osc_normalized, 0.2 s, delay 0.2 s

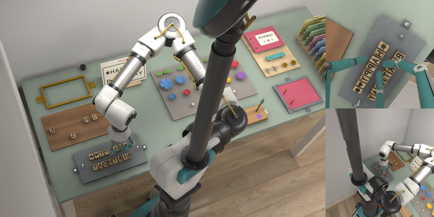R 292 77 61, 4 0 -100, -97 25 -4, 31, tips 0 -37 200, 12 7 199, -12 7 199. Base. Camera -262 499 1572, 34 -39 -86, -61 -79 11

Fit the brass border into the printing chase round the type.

[0.305, 0.019, -0.003, 0.000, 0.000, 0.000, 0.02, 0.000, -0.069, -0.001, 0.061, 0.037, 0.001, -0.061, 0.038, 0.001, 0.000, 0.000, 0.000]
